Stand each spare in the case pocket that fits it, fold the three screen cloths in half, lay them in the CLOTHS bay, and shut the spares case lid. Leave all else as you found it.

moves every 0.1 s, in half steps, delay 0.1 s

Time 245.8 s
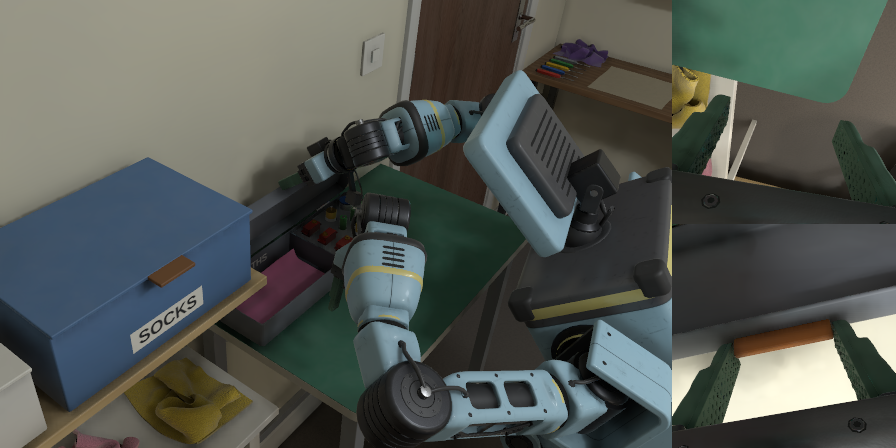C536 R491685542438564545440500420070e589656560 L520704460485599496580510441078e533672389

R527508482501500502500e500508515
R529510481e498514516
R529510481503500503500e499510513
R527512482505502507500
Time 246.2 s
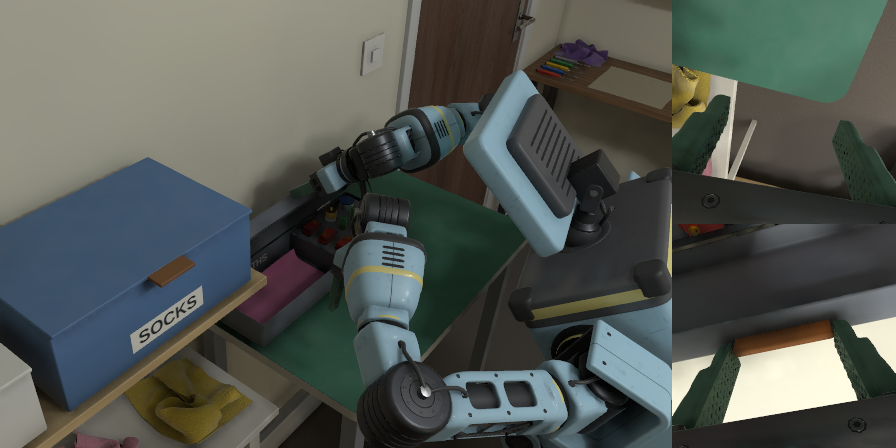C536 R497688537437563546441500420070e589658563 L520704460485599496580510441078e533672389

R522510486505502507500
R517508488504500505500
R510502493
hold
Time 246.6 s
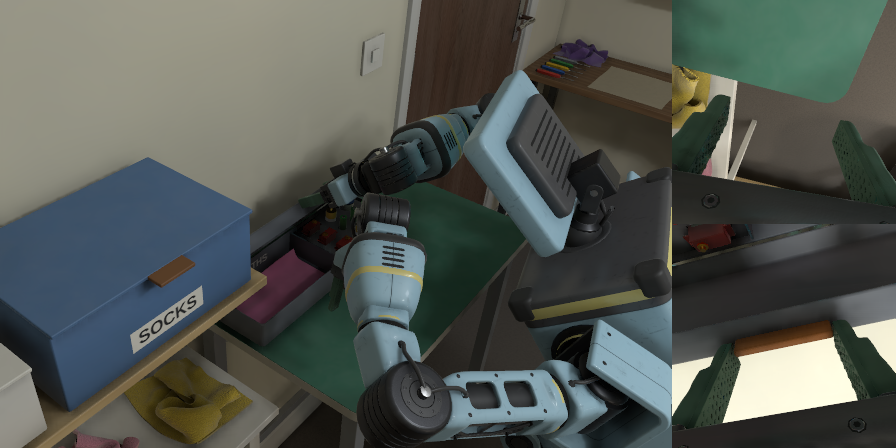C536 R500690535435559548440499420070e590658564 L520704460485599496580510441078e533672389

hold
R509502496503500501500
R514506492503500503500
R519512487504500505500
